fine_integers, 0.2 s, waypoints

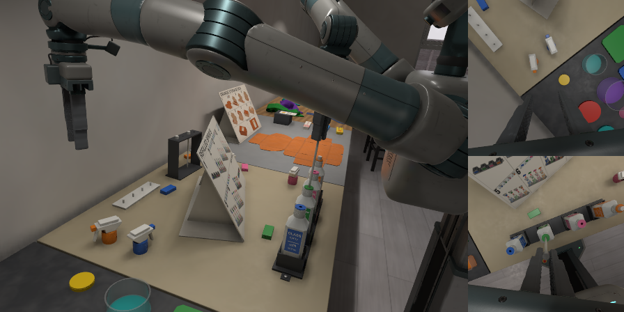R 313 35 332, 0 -1 -100, -50 -87 1, 13. L 790 381 319, 0 0 -100, -87 50 0, 49. Base. Camera 252 879 563, 31 -88 -36, -93 -36 9
31288,3539,33225,30268,-8133,33,1328,79041,38081,31892,15719,-27178,61,4854,0,0,0

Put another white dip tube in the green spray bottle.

31304,3548,28058,30267,-8121,21,1214,79066,38071,31869,15722,-27181,57,4854,-9,3,3
